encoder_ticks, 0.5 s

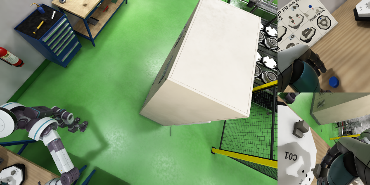R joints 70 25 -46 74 100 -84 -124, 778 -11 133, 37 54 -76, -82 57 0, 24, tips 21 36 153, 30 80 155, 6 81 154. L joints 117 63 -131 105 51 -27 52, 695 351 52, 3 -1 -100, -96 29 -3, 50, tips 22 -22 153, 30 -93 154, 6 -93 154. Torso joints 523. Base. Camera -265 916 1769, -33 -3 -95, -39 92 11
2849,2329,1527,2889,3187,1087,633,24,21,36,153,30,80,155,6,81,154,3379,2770,562,3248,2623,1743,2636,50,22,-22,153,30,-93,154,6,-93,154,523,0,0,2048

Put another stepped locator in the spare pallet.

2854,2307,1516,2847,3185,1068,593,9,24,64,144,30,61,149,6,72,151,3378,2771,562,3246,2625,1746,2635,50,22,-23,153,30,-93,154,6,-93,154,523,0,0,2048
